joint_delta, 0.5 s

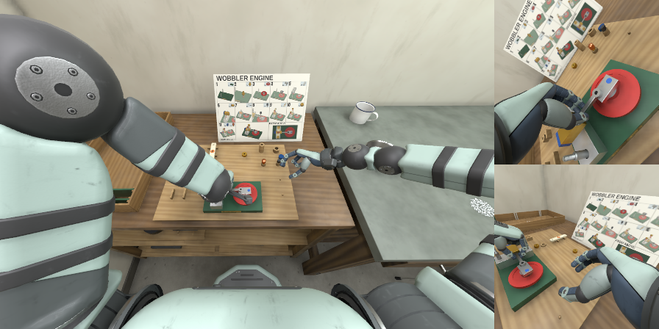R joints 138 53 19 118 -4 -17 -31, 453 -140 137, -26 64 -72, 93 38 1, 41, tips 12 13 105, 20 66 105, 5 66 105, -8 34 55. L joints 144 -7 38 134 35 18 28, 410 64 80, -2 5 -100, -100 7 2, 4, tips 13 -31 105, 20 -48 105, 6 -47 105, -8 -36 47. Torso joints 751. Base. Head 0 53. Camera 128 -3 596, 60 0 -80, 0 -100 0

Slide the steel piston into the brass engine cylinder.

R434370529354477432391488t500505500i500495500m500494500r500500500 L509503505501500491500507t500504500i500496500m500496500r500500500 B500500500
